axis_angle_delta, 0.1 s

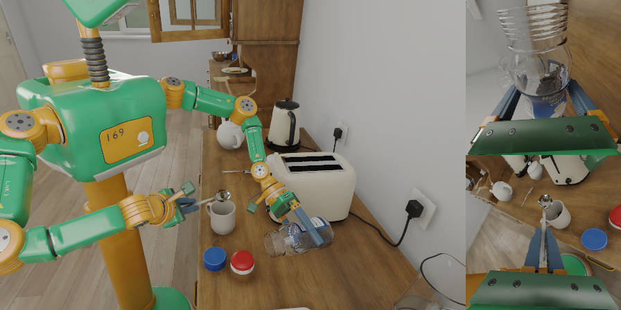R 253 80 944, -23 79 -56, 76 -22 -61, 10. L 538 211 889, 85 -22 -48, -43 22 -88, 73. Camera 692 -283 1419, -56 67 -49, 77 64 1

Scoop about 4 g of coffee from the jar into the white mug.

right position: 2.5 -1.5 0.6; rotation: 0.15 -0.86 -0.48 4.1; gripper: 0.0
left position: 0.3 1.1 -0.1; rotation: -0.60 0.07 0.80 11.4; gripper: 6.4
